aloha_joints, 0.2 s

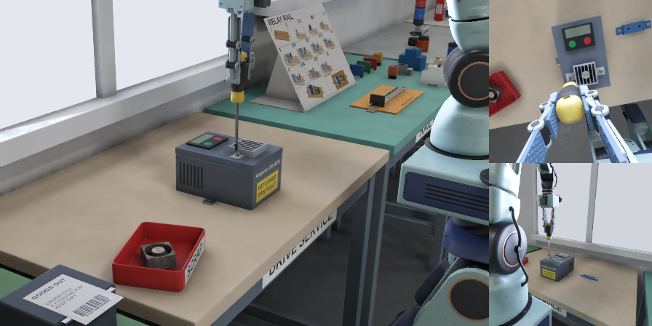R joints -22 10 6 99 -2 69 23, 432 199 281, 4 0 -100, 9 -100 0, 31. Torso joints 381. Base. Camera -253 1296 593, 48 -80 -36, -85 -53 3
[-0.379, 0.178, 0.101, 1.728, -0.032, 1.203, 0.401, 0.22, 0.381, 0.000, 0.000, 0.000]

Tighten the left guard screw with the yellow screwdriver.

[-0.323, 0.184, 0.151, 1.724, -0.024, 1.200, -0.115, 0.16, 0.381, 0.000, 0.000, 0.000]
